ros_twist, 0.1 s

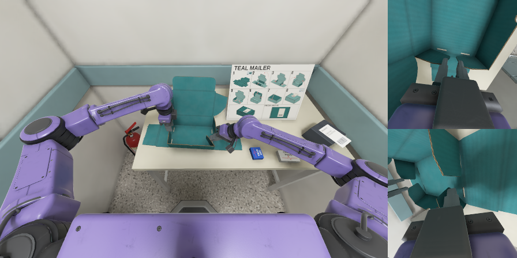R 459 -94 42, 22 59 -77, -5 -78 -62, 0. L 506 122 81, 2 0 -100, -100 6 -2, 24. Base. Head 0 55. Camera 117 -1 611, 58 0 -82, 0 -100 0

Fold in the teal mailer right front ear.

right_twist: {linear: {x: -0.080, y: 0.096, z: -0.008}, angular: {x: 0.03, y: 0.11, z: 0.10}}
right_gripper: {position: 0.000}
left_twist: {linear: {x: 0.000, y: 0.000, z: 0.000}, angular: {x: 0.00, y: 0.00, z: 0.00}}
left_gripper: {position: 0.029}
cmd_vel: {linear: {x: 0.000, y: 0.000}, angular: {z: 0.00}}
head: {pan: 0.00, tilt: 0.00}
